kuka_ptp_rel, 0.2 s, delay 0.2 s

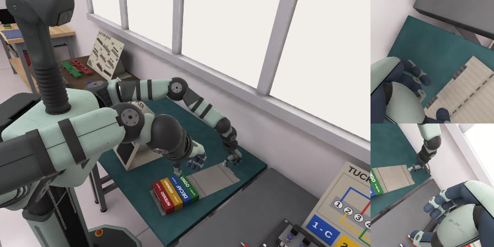R joints 156 39 51 106 37 -41 -62, 451 -117 1245, -1 0 -100, 51 86 0, 30, tips 13 18 104, 18 60 105, 3 60 105, -10 61 102. L joints 102 15 33 57 45 -17 -1, 625 266 896, -24 -18 -95, -76 -58 30, 24, tips 13 -14 91, 13 -65 91, 5 -36 62, -8 -34 56. Torso joints 791. Base. Camera 486 -536 1689, -8 81 -59, 99 14 6

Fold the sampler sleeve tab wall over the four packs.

R: PTP_REL {A1 -5.97, A2 -1.38, A3 -1.42, A4 2.18, A5 -5.52, A6 2.10, A7 -7.43}
R: GRIP(27.1)
R: SET_thumb({thumb_x -0.5, thumb_y -7.7, thumb_z 2.0})
R: SET_index({index_x 0.0, index_y 4.4, index_z 1.3})
R: SET_middle({middle_x 0.0, middle_y 1.1, middle_z 0.5})
L: GRIP(25.1)
